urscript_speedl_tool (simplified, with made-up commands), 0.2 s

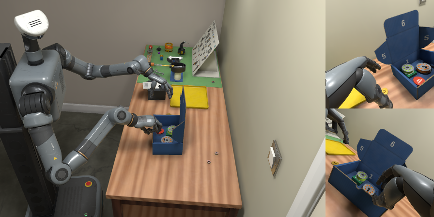R -24 976 1099, 31 94 17, 93 -34 15, 31, tips 17 23 123, 26 71 125, 6 70 125, -13 40 66. L 15 952 1366, 11 93 -36, -98 16 12, 91, tips 17 7 124, 28 -100 125, 6 -102 125, -13 -40 67. Base. Camera 1893, 2 61 80, 100 -3 0

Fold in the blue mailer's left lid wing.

right: speedl(in_tool([0.136, 0.016, 0.016, -0.24, -0.45, 0.17]), a=5)
right: rq_move(171)
right: set_thumb([0.000, 0.000, 0.000])
right: set_index([0.000, 0.000, 0.000])
right: set_middle([0.000, 0.000, 0.000])
right: set_ring([0.000, 0.000, 0.000])
left: speedl(in_tool([-0.032, -0.074, -0.042, -0.34, 0.23, 0.11]), a=5)
left: rq_move(1)
left: set_thumb([0.000, 0.000, 0.000])
left: set_index([-0.001, -0.017, -0.004])
left: set_middle([0.000, 0.000, 0.000])
left: set_ring([0.000, 0.000, 0.000])
set_base([0.000, 0.000, 0.00])
